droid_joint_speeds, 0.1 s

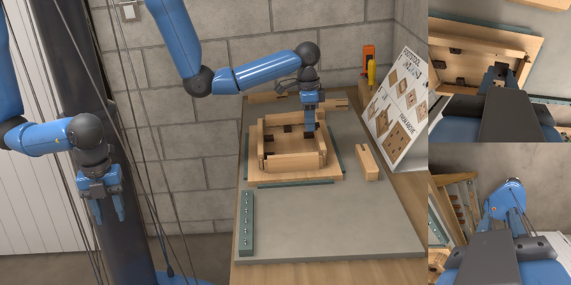R joints -20 -18 124 0 -106 50, 305 -134 167, 0 0 -100, -50 -87 0, 40. L joints 55 6 97 0 -103 -8, 302 536 150, 0 0 -100, 74 -67 0, 27. Torso joints 831. Base. Camera 1193 -375 753, -76 47 -44, 58 80 -13

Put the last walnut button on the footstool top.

[0.00, 0.01, -0.01, 0.00, 0.00, 0.00, 0.58, 0.06, -0.02, -0.70, -0.01, 0.71, 0.01, 1.00, 0.000, 0.000, 0.000, 0.00]
